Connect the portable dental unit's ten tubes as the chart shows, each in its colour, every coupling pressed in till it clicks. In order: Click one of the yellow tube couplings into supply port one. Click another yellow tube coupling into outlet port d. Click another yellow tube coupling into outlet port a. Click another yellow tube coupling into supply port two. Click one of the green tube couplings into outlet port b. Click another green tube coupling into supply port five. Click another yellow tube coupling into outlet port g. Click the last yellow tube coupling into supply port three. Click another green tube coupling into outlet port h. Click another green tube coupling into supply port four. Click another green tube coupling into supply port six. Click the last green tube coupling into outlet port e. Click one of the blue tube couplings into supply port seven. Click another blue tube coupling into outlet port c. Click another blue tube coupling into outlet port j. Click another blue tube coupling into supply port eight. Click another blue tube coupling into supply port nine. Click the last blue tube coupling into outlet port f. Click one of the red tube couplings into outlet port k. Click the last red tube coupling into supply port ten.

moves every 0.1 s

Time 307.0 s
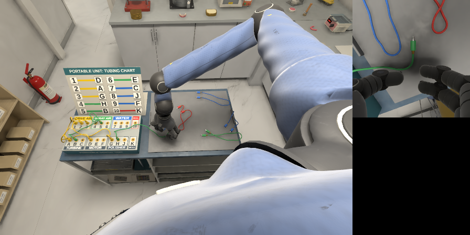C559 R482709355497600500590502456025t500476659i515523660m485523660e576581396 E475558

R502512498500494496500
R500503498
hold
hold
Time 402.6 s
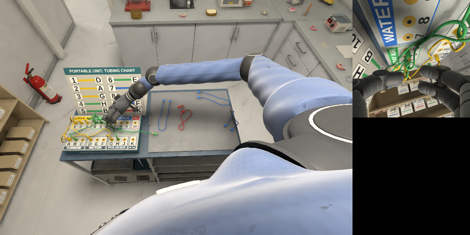C559 R402693373423559477507471404025t500476659i515523660m485523660e575618382 E475558

R510494494500500498500
R522490489501500494500
R533492486503501486500
R540499484504502478500
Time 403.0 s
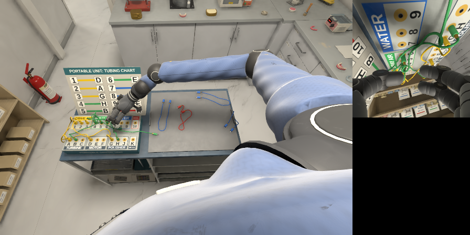C559 R412691369429567479503473404025t500476659i515523660m485523660e580613383 E475558

R545507486505502474500e490468518
R548514487506502471500
R549518488507502470500
R548521488507502470500
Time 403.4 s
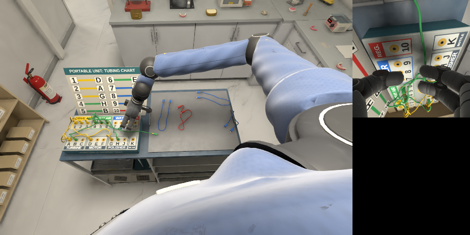C559 R434697364460591488490483402024t500476659i515523660m485523660e574601390 E475558

R545522490507502471500e452483514
R538523491507502473500e443473517
R526523493505502479500e445473514
R515521497504502486500e458480509
